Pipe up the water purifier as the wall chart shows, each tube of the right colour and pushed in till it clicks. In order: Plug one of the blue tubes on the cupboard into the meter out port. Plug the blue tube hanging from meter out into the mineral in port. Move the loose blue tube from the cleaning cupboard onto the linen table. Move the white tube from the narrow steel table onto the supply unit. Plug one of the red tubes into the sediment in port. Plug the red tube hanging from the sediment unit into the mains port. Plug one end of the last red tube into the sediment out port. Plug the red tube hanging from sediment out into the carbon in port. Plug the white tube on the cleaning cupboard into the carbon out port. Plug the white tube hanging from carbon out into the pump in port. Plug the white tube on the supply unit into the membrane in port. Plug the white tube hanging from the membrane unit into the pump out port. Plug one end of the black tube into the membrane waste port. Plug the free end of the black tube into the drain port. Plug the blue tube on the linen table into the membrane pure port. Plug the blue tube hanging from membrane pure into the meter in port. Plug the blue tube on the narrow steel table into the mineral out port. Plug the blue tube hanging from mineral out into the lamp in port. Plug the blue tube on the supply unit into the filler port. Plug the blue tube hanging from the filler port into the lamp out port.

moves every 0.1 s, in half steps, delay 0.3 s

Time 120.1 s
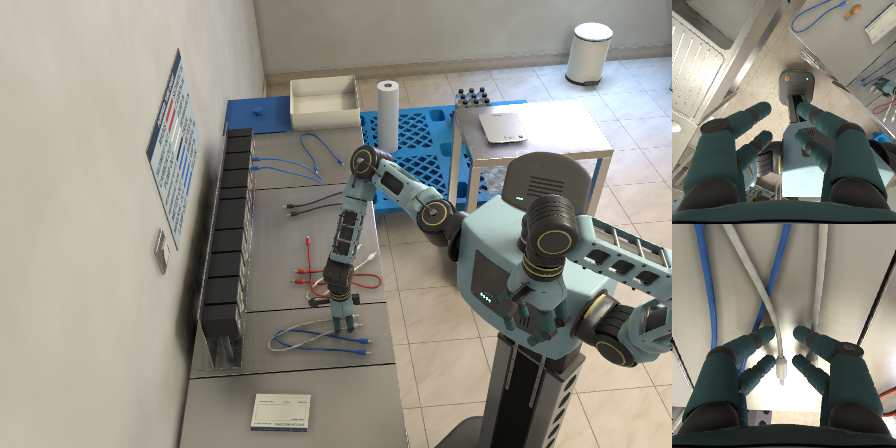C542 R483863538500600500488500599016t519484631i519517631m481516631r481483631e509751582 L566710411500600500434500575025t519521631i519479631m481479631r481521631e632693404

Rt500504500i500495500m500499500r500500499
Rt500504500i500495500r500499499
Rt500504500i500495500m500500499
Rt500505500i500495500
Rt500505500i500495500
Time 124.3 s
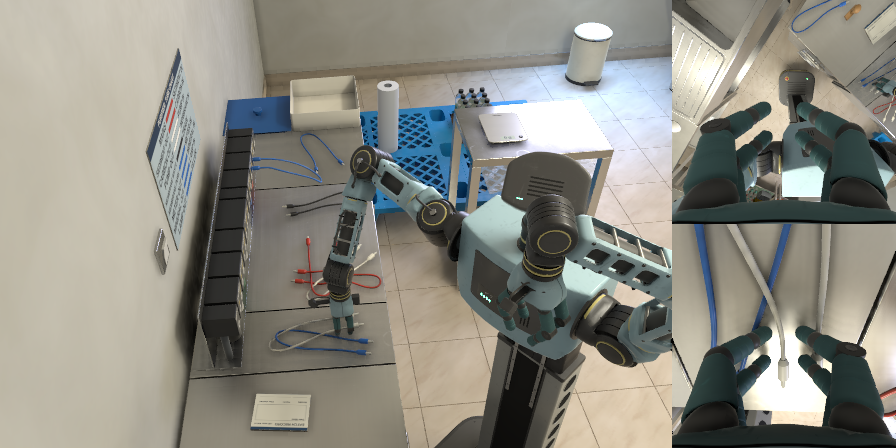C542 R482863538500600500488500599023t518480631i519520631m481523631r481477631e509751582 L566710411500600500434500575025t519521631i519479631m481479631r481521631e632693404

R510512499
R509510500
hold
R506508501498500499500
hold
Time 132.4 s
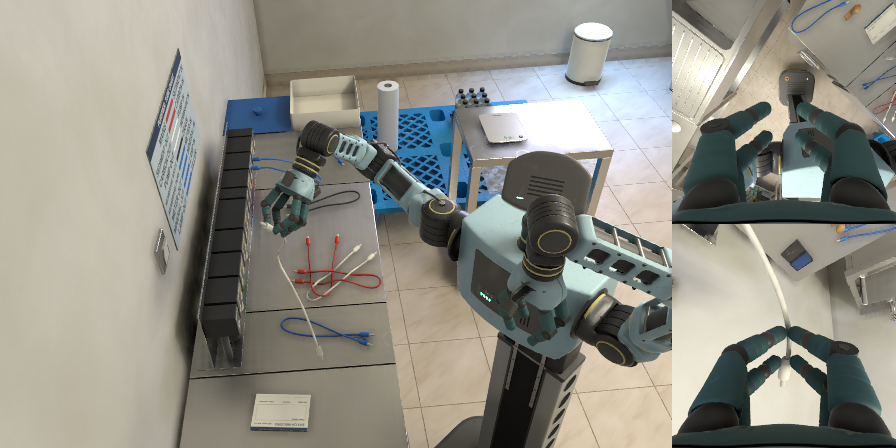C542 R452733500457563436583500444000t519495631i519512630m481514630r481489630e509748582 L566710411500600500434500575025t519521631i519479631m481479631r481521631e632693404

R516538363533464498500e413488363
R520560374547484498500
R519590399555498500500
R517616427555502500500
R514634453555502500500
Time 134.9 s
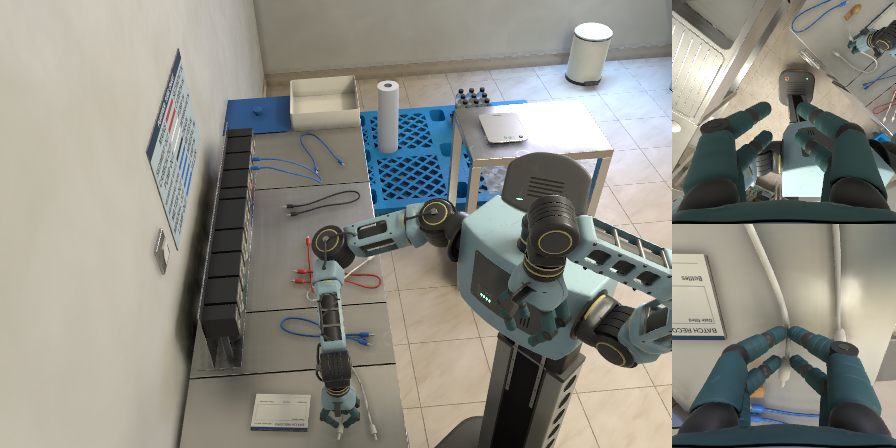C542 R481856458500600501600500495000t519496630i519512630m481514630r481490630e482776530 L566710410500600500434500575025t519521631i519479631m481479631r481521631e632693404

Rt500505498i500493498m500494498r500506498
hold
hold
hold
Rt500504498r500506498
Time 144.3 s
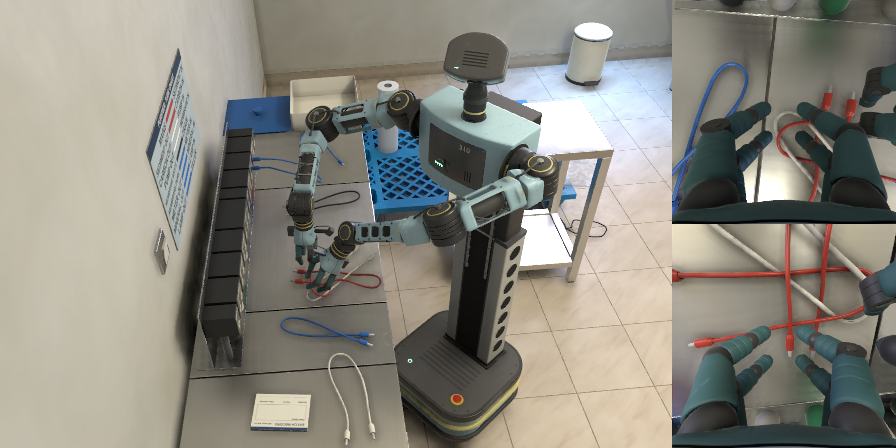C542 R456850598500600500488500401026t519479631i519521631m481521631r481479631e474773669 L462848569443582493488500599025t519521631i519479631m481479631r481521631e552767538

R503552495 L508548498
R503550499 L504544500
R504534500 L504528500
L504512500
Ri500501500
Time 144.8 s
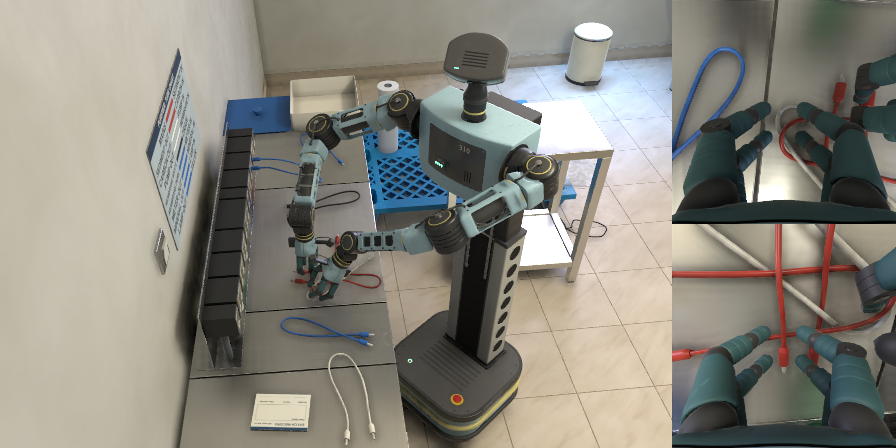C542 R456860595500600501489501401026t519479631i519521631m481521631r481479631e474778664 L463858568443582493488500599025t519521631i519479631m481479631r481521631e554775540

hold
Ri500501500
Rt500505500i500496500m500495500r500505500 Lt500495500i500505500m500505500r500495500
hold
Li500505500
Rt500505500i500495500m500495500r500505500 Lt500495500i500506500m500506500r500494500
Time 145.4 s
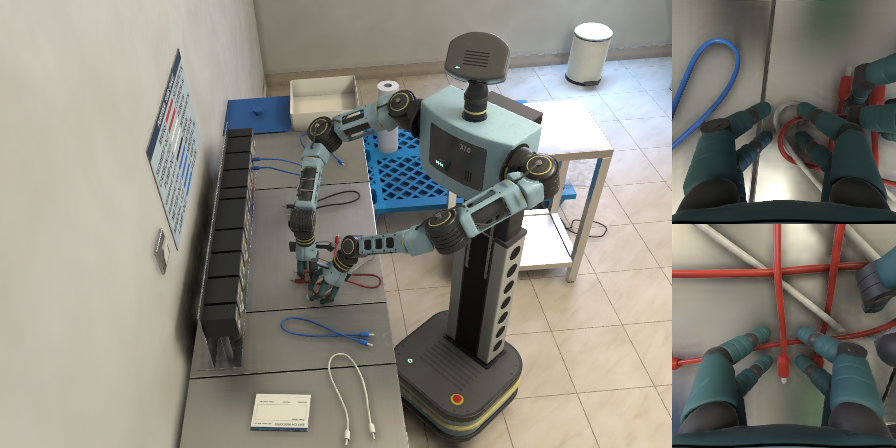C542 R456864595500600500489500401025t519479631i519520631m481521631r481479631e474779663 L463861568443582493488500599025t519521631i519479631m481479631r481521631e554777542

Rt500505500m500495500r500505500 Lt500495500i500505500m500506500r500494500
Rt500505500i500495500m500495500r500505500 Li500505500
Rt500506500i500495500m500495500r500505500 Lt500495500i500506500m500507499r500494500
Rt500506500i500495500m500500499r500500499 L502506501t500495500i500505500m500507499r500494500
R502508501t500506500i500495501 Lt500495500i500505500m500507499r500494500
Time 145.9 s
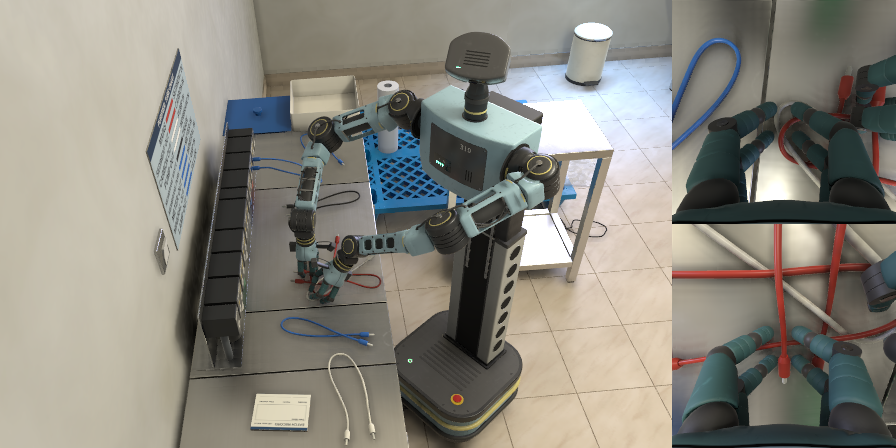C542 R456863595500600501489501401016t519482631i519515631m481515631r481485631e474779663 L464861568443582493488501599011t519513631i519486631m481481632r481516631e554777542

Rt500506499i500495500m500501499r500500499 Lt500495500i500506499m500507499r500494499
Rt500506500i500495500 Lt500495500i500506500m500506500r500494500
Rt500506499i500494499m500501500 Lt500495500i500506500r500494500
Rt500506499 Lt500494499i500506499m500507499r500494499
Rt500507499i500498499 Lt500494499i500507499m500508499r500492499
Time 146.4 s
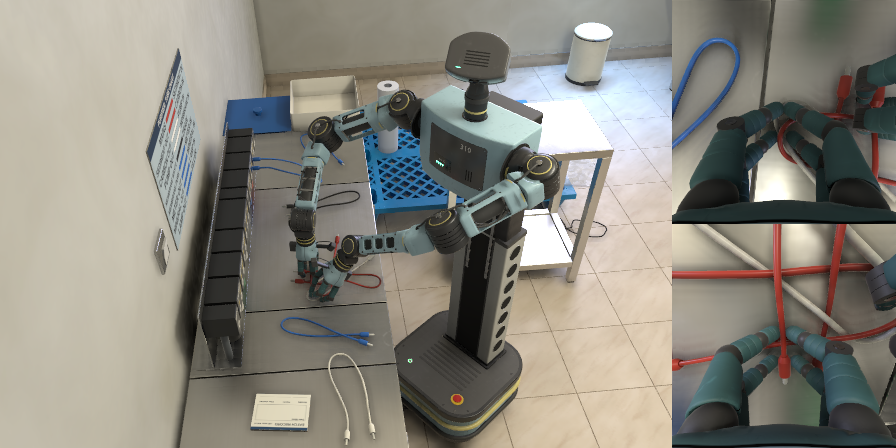C542 R456863595500600500489500401004t519489632i519510632m481515631r481485631e474779663 L464861568443582493488500599000t519507631i519493631m481486632r481510632e554778542

Rt500506498i500493497m500496499r500504499 Li500507498m500509499r500491499
Rt500510495i500485493m500488496r500512496
Rt500515492i500478489m500481492r500519492 Lt500494497i500510495m500509496r500492496
Ri500478489m500482492r500518492 Lt500489495i500517492m500516493r500486493
Lt500485492i500523488m500523489r500479488
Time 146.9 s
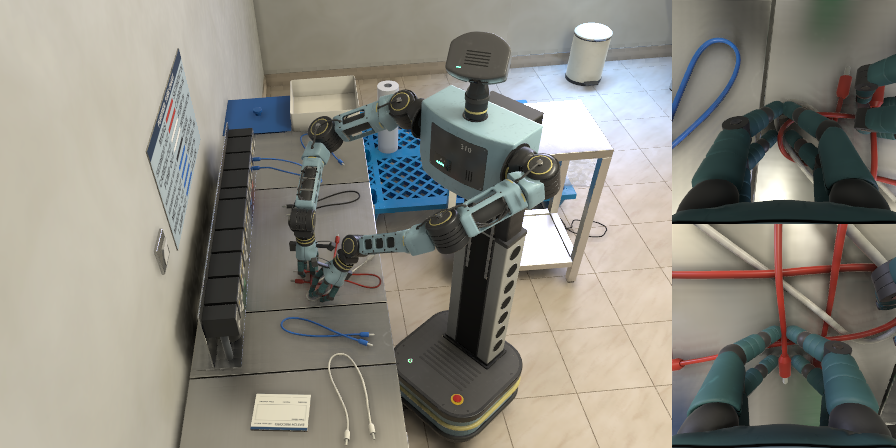C542 R456863596500600500489500401002t518491632i519510632m481516631r481486631e474779663 L464860568443582493488500599000t519505633i519493634m481486633r481508633e554777542

Lt500483491i500526486m500525488r500476487
Lt500483491m500525488r500477487
Li500526485
hold
hold
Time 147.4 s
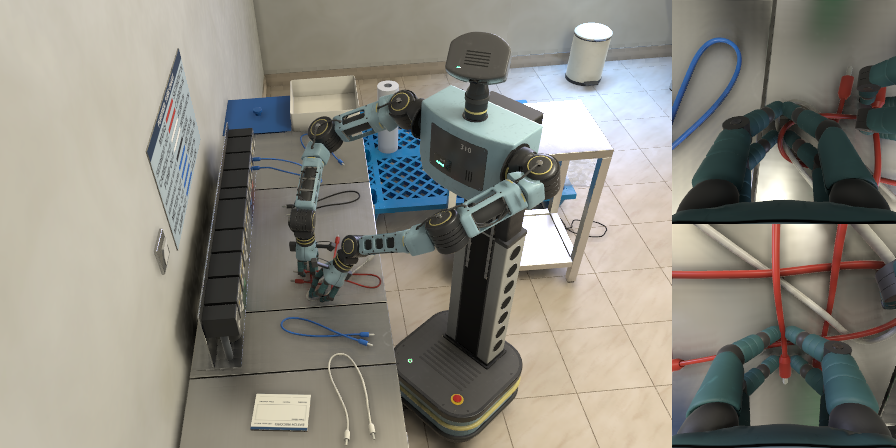C542 R456863595500600501489501401001t519490631i519508631m481514630r481488630e474779663 L464861568443582492488501599000t519504632i519493633m481488632r481506632e554777542

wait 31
R503472504
R507436513
R510398535499494502500 Lm500524488
R520382559500488500500
R524378577500482500500
R525378583501478498500
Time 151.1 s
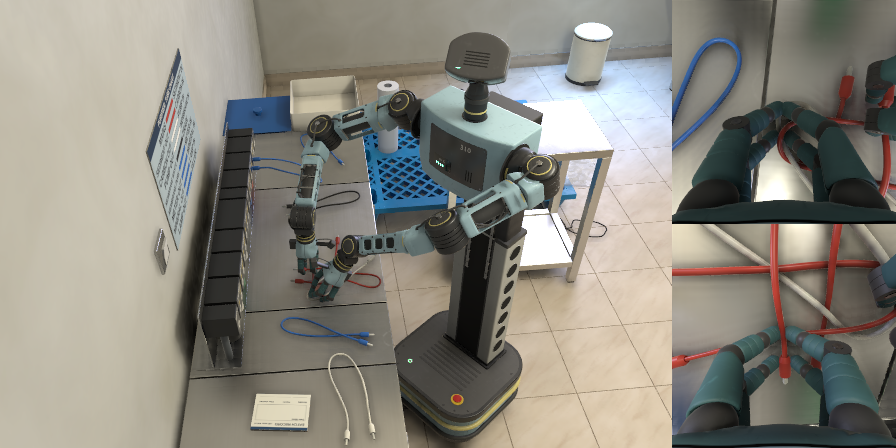C542 R456859596500600500489500401001t519490631i519508631m481514630r481488630e474778665 L464861568443582492488501599000t519504632i519494633m481488632r481506632e554777542

R523378583501474498500
R518374579503474499500
R511368568501474507500
R499362556500474516500
R491358545496474528500
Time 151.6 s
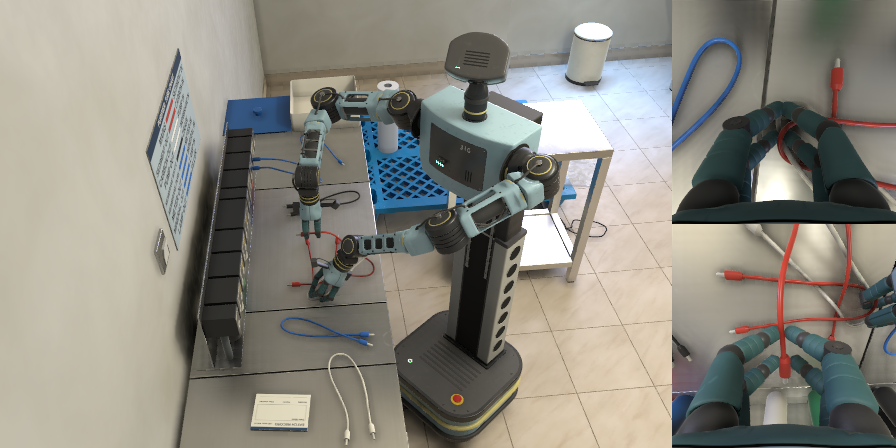C542 R461832612499600499503499400001t519491631i519508631m481514630r481488630e478763685 L464861568443582492488501599000t519504632i519494633m481488632r481506632e554777542

R485356540494474536500
R482356536491476541500
R481356535490476543500e555478549
R479356534487476543500e557490545
R479356534484474541500
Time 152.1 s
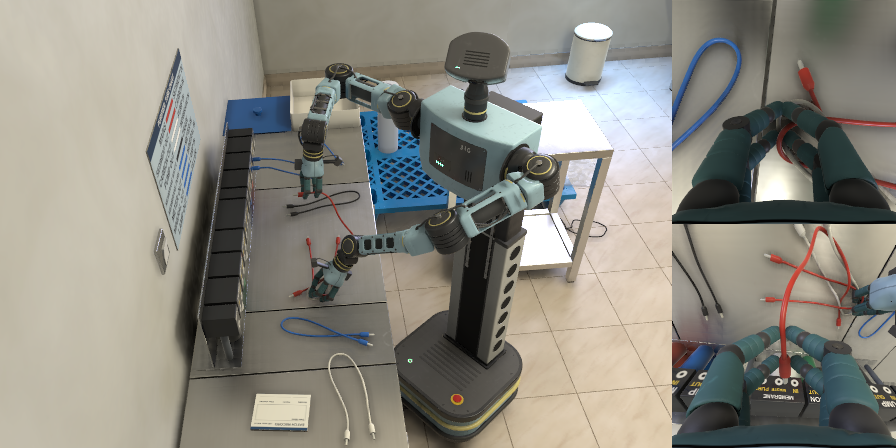C542 R460802624483598495523499403001t519491631i519508631m481514630r481488630e488751700 L464861568443582492488501599000t519504632i519494633m481488632r481506632e554777542

R479358534482478540500
R478358531482482540500
R472358521482488540500
R465358510480494539500 Lr500478488
R459358500482498536500
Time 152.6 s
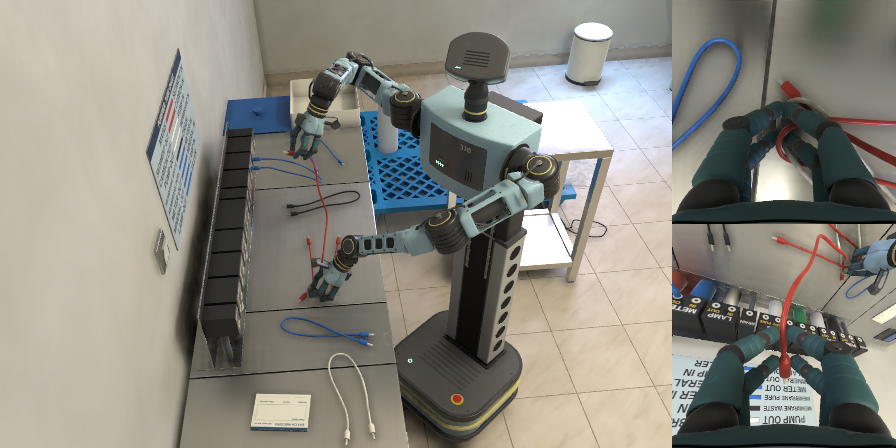C542 R455769631455587479541499409001t519491631i519509631m481514630r481488630e502748711 L464861568443582492488501599000t519504632i519494633m481488632r481506632e554777542

R456364492485500528500
R460380489489500519500
R467404489
R482440492
hold
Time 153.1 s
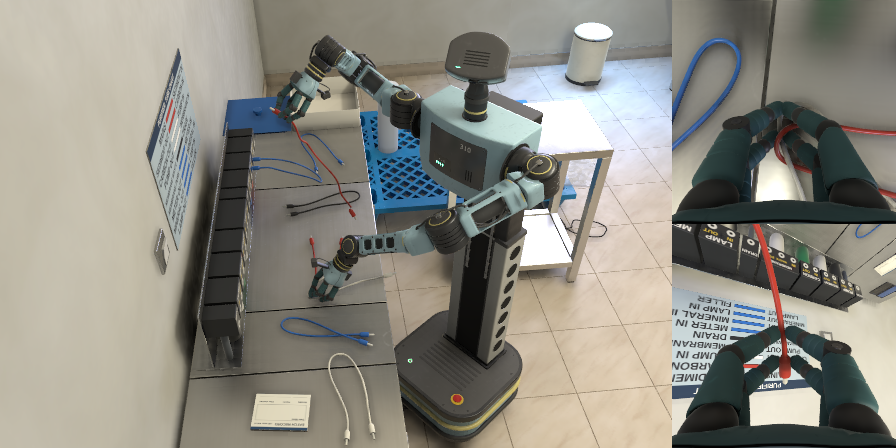C542 R446737633434567466546499411001t519491631i519508631m481514630r481488630e499748709 L464861568443582492488501599000t519504632i519494633m481488632r481506632e554777542

hold
hold
hold
hold
hold
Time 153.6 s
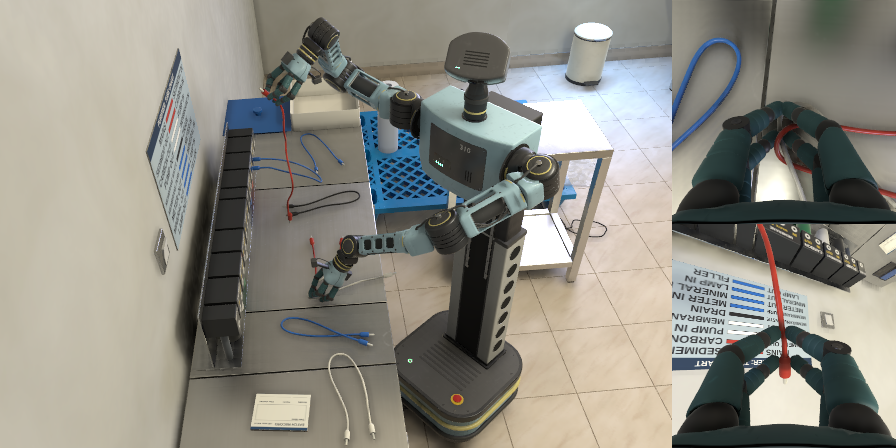C542 R442725632432564464546499411001t519491631i519508631m481514630r481488630e489747701 L464861568443582493488501599000t519504632i519494633m481488632r481506632e554777542

R501498498
hold
R501498498
R501500498
hold
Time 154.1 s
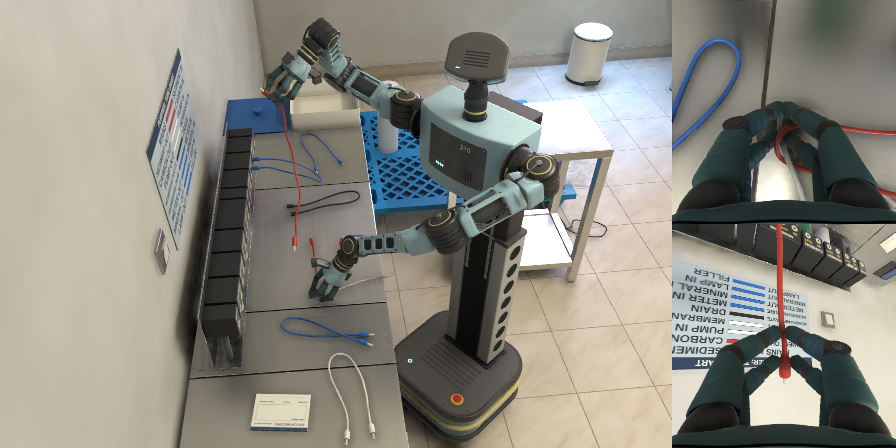C542 R442725632432564464546499411001t518491631i519508631m481514630r481488630e489747701 L464861568443582493488501599000t519504632i519494633m481488632r481506632e554777542

hold
hold
hold
hold
Lt500487493i500523488m500521490r500481490
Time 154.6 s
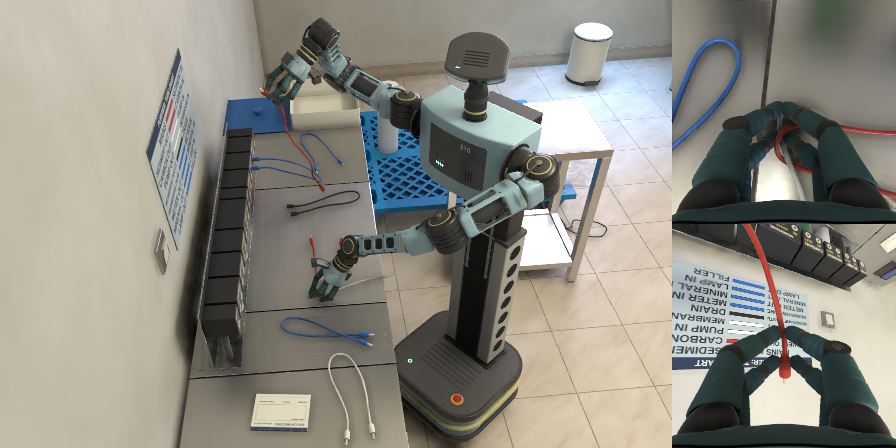C542 R441725632432564464546499411001t518491631i519508631m481514630r481488630e489747700 L464861568443582493488501599000t519504632i519494633m481488632r481506632e554777542

Lt500500497i500507494m500508495r500495495
Lt500513499i500490498m500494499r500511499
Lt500515499i500483498m500489499r500517499
Lt500516500m500487500r500519500
Lm500486501r500518501
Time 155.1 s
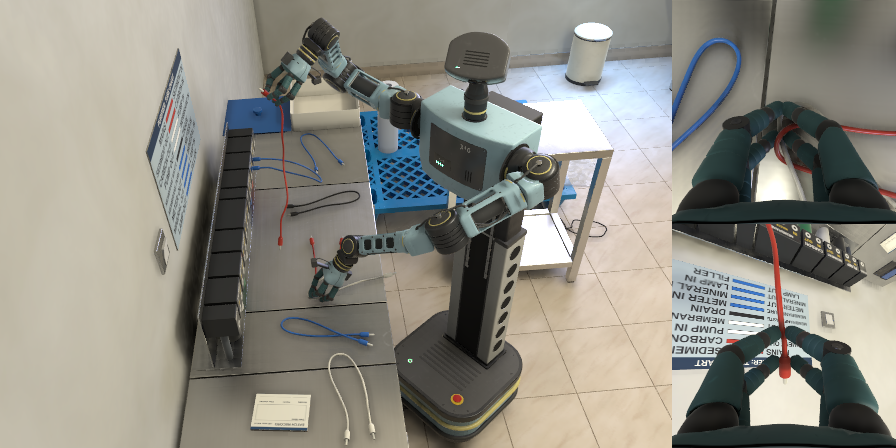C542 R441725632432564464546499411001t518491631i519508631m481514630r481488630e489747700 L464861568443582493488501599000t519505632i519494633m481488632r481506632e554777542

Lm500487501r500515501
Lm500489501r500512501
Lm500491501r500509501
Lm500493502
Lm500495502r500504502
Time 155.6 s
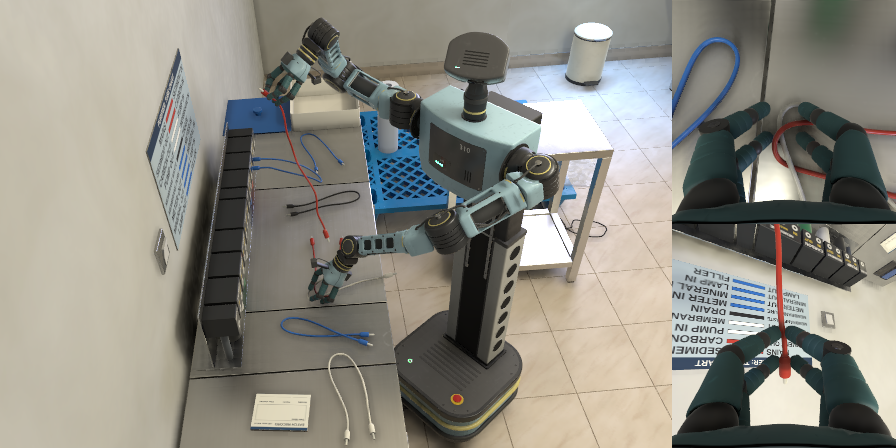C542 R441725632432564464546499411001t518491631i519508631m481514630r481488630e489747700 L463861568443582493488500599029t519523631i519478631m481478630r481523630e554778542

Lr500502502
Lm500496502r500501502
Lm500497502r500500501
L504496497m500498502r500499501
L505482498r500498501
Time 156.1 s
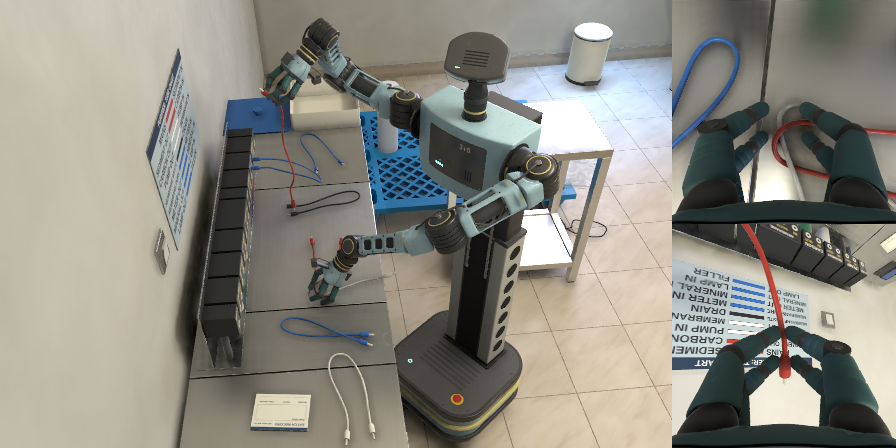C542 R441725632432564464546499411001t518491631i519508631m481514630r481488630e489747700 L464861568443582493488500599030t519523631i519477631m481474631r481528631e554778542

L508466498m500499501r500497500
L512454500m500503499r500496499
L515442502m500504499
L515426502m500504499
L521402500
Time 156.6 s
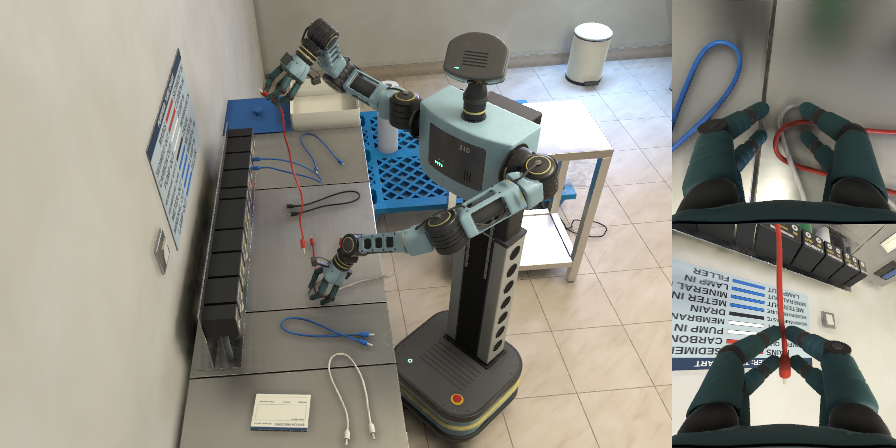C542 R441725632432564464546499411001t518491631i519508631m481514630r481488630e489747700 L464858568443582493488500599030t519523631i519477631m481472633r481527632e554776540

L528376499r500499500
L542360494501498498500
L562358486
L579362477501494494500
L588366473502488488500e551408446
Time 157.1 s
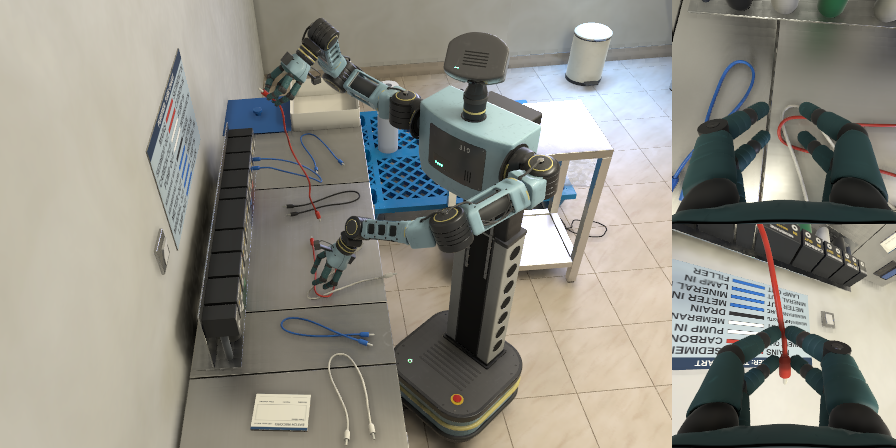C542 R441725632432564464546499411001t518491631i519508631m481514630r481488630e489747700 L468840568443582493488500599030t519523631i519477631m481476632r481524631e556764530

L592370471503484481500
L592372471504482477500
L592372471504480477500
L593372472505480478500
L594372470505480478500
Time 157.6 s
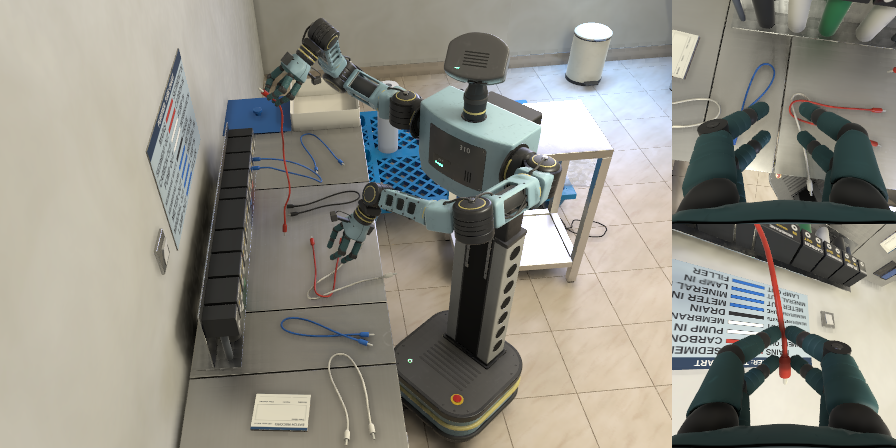C542 R441725632432564464546499411001t518491631i519508631m481514630r481488630e489747701 L484810563447584490482500598030t519523631i519477631m481477632r481523631e566744516

L594372470508480477500
L594372470508480477500
L593370472507480479500
L592372471507480479500e558448498
L593372469509480480500
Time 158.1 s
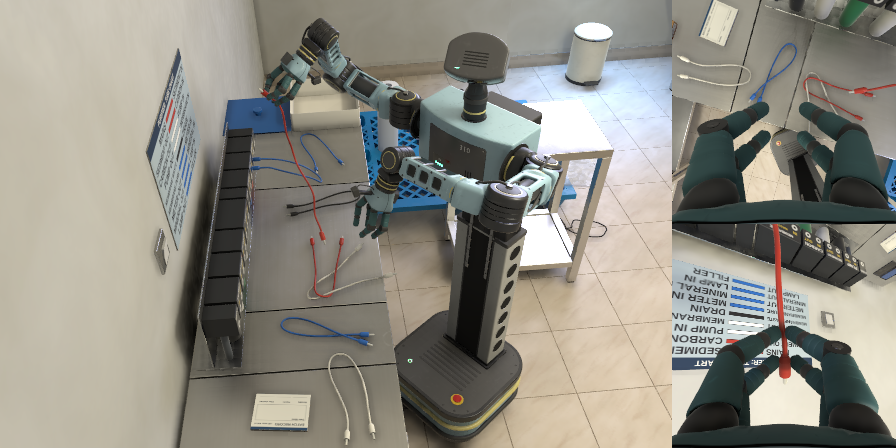C542 R441725632432564464546499411001t518491631i519508632m481514630r481488630e489747701 L504781555463592487467500594030t519523631i519477631m481477632r481523631e580729509

L593370469510480478500
L594372470510480478500e553454511
L594372470510482478500e566436525
L594372470511482481500e579424539
L596370471512480482500e579426548
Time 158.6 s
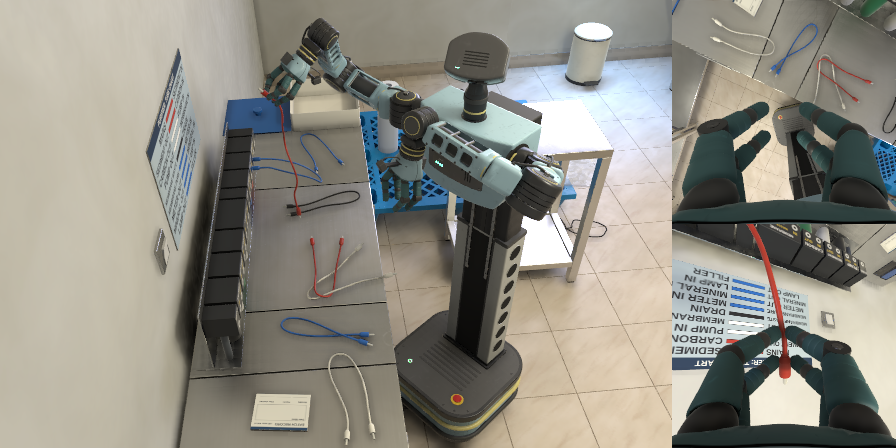C542 R441725632432564464546499411001t518491631i519508632m481514630r481488630e489747701 L524753548478597489453499588030t519523631i519477631m481477632r481523631e594719507

L596370471512480482500e569436552
L588380473511482483500e569430574
L574398477510486485500e571420603
L555426483508488490500e561430605
L534456492e536458570
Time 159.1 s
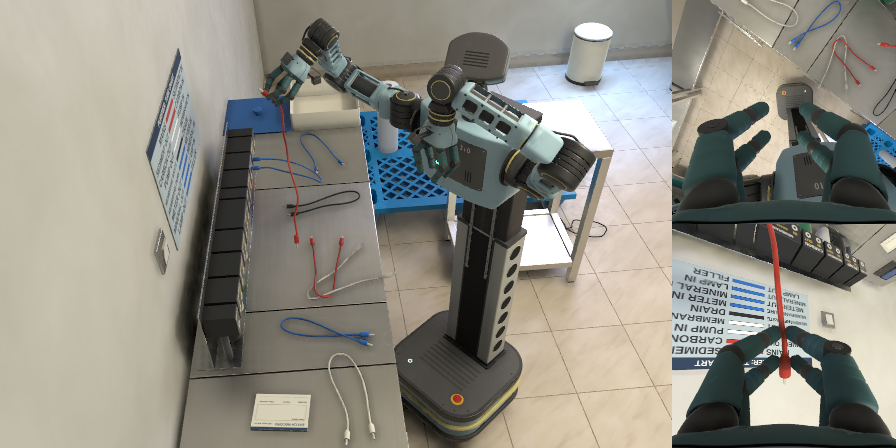C542 R441725632432564464546499411001t518491631i519508632m481514630r481488630e489747701 L545724541493600495440500580030t519523631i519477631m481477632r481523631e611704515

hold
hold
L502500496
hold
hold
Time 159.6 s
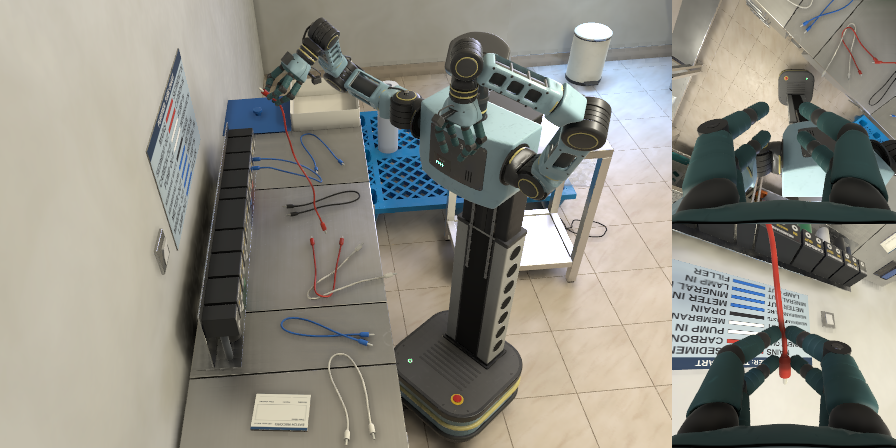C542 R441725632432564464546499411001t518491631i519508632m481514630r481488630e489747701 L556710538500600500434500575030t519523631i519477631m481477632r481523631e622692531

hold
L507498504
L507500504
hold
hold
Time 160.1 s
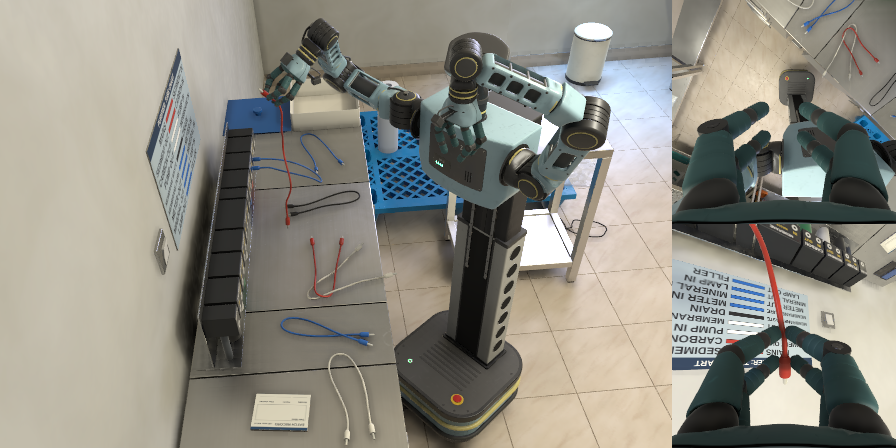C542 R441725632432564464546499411001t518491631i519508632m481514630r481488630e489747701 L555710537501600500434500575030t519523631i519477631m481477632r481523631e622692531

hold
hold
hold
hold
R517518461493502517500
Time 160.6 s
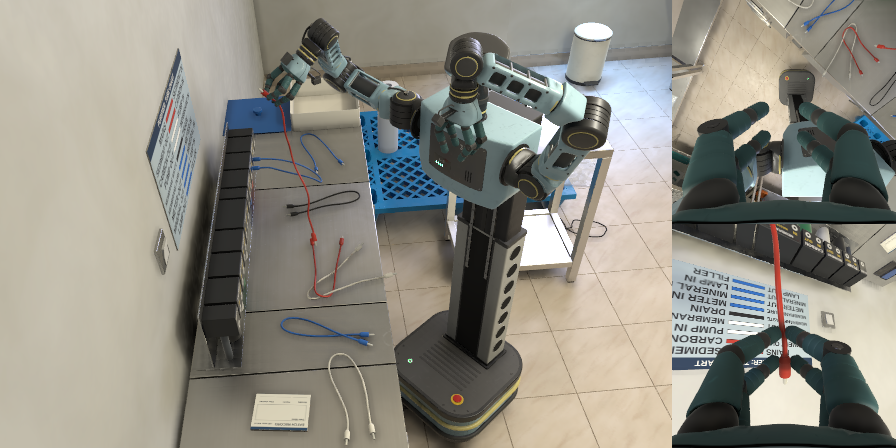C542 R441725632432564464546499411001t518491631i519508632m481514630r481488630e489747701 L556710538501600500434500575030t519523631i519477631m481477632r481523631e622692531

R531538419485502531500
R542552391485500531500
R546550388488498521500
R535534421 L504500497
R518518460
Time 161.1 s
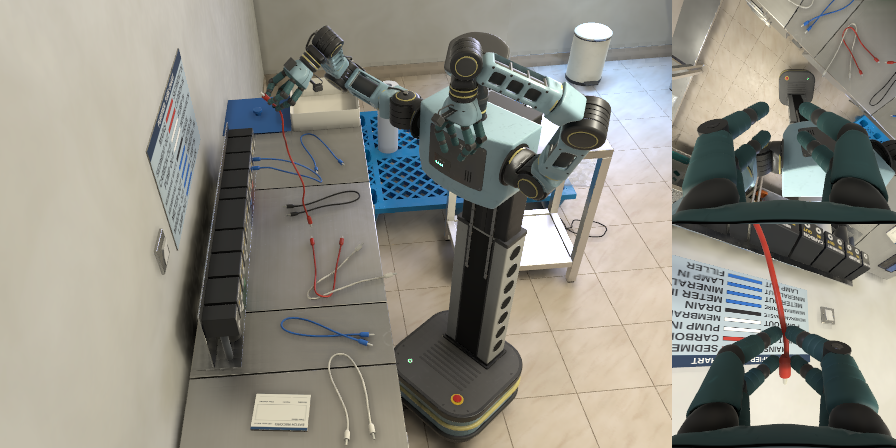C542 R442728626426556464544500410001t518491631i519508632m481514630r481488630e491747702 L556710538501600500434500575030t519523631i519477631m481477632r481523631e622692531

R508504490499498502500
hold
hold
hold
hold
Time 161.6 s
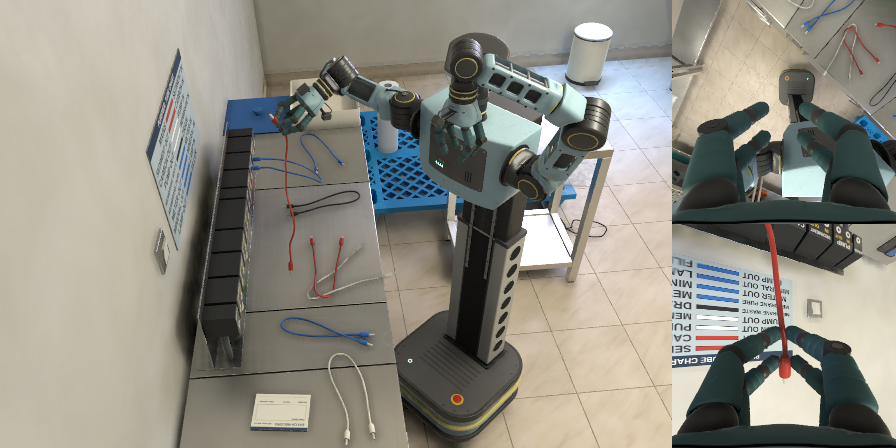C542 R447735610421547461545500411001t518491631i519508632m481514630r481488630e486748697 L555710537501600500434500575030t519523631i519477631m481477632r481523631e622692531

hold
hold
B501502500
B502503500
B503504500
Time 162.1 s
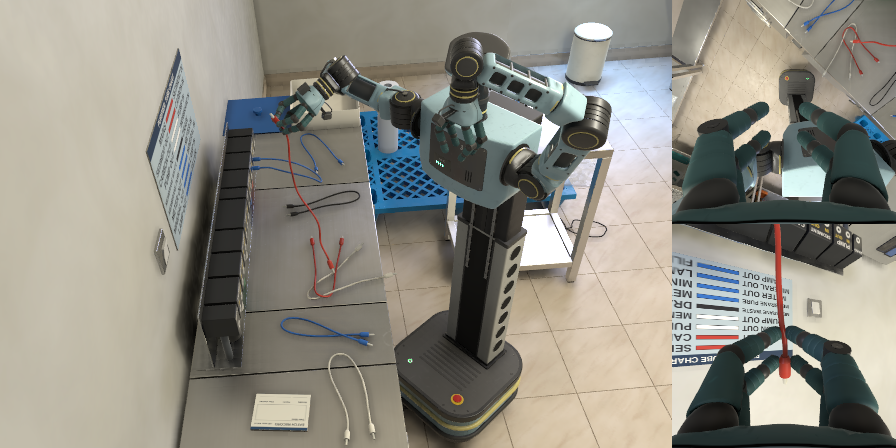C542 R448735611421547460545500411001t518491631i519508632m481514630r481488630e486748697 L556710538501600500434500575030t519523631i519477631m481477632r481523631e622692531

B504505500
B505506499
B506507499
B506508500
B506508500
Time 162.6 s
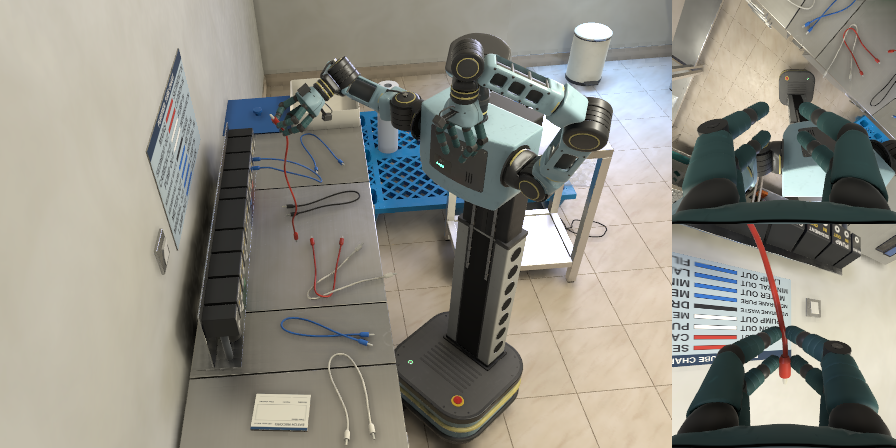C542 R448734609421547460545500411001t518491631i519508632m481514630r481488630e486748695 L556710536501600500434500575030t519523631i519477631m481477632r481523631e622692529

B506508499
B506508499
B505508500
B505507500
B505506499
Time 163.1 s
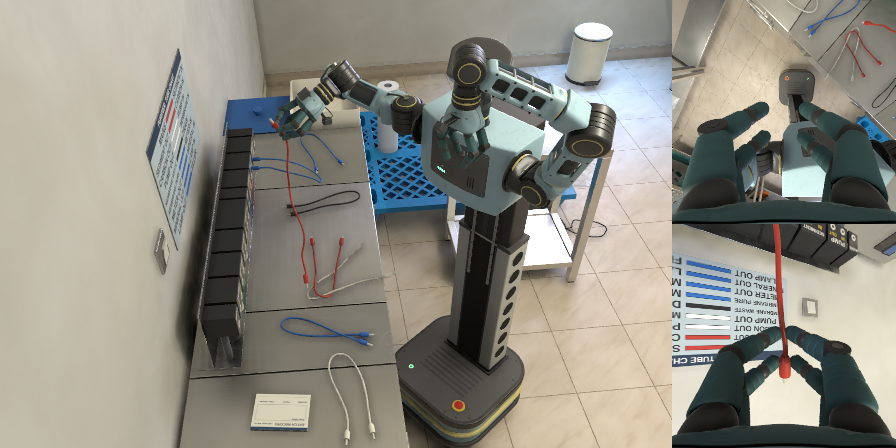C542 R448734604421547460545500411001t518491631i519508632m481514630r481488630e487748690 L556710530501600500434500575030t519523631i519477631m481477632r481523631e622692524

B505506499
B503505500
B502503500
B502502500
hold
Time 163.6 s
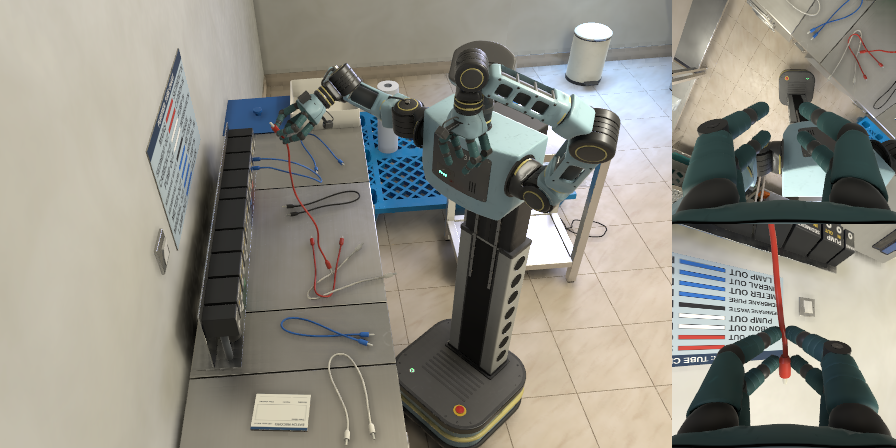C542 R449734599421547461545500411001t518491631i519508632m481514630r481488630e487748686 L556710526501600500434500575030t519523631i519477631m481477632r481523631e623692519

hold
B501501500
B502503500
B503505500
B504506499
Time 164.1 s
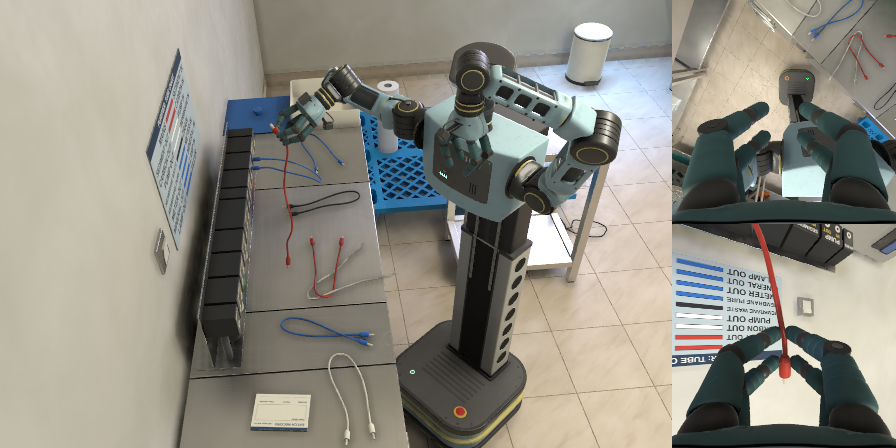C542 R449734598421547461545500411001t518491631i519508632m481514630r481488630e487748684 L556710524501600500434500575030t519523631i519477631m481477632r481523631e623692518

B505506499
B506507500
B506508500
B506508499
B506508499
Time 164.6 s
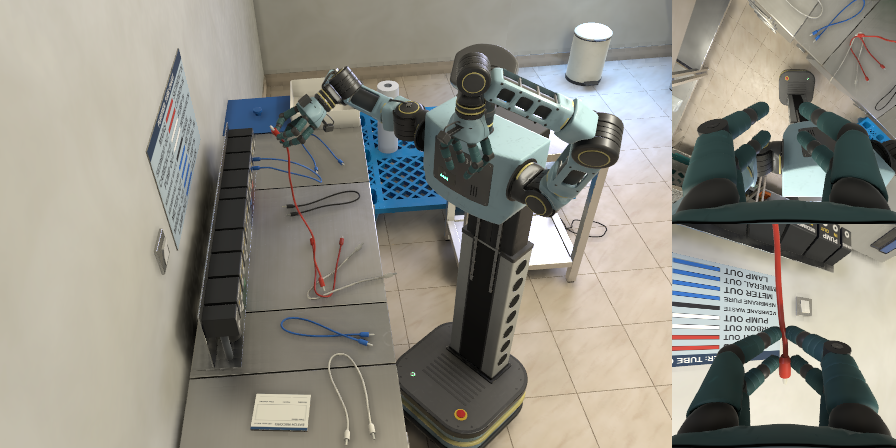C542 R449734595421547461545500411001t518491631i519508632m481514630r481488630e487748681 L557710521501600500434500575030t519523631i519477631m481477632r481523631e623692514

B506508500
B505507500
B505507499
B505507499
B504505500
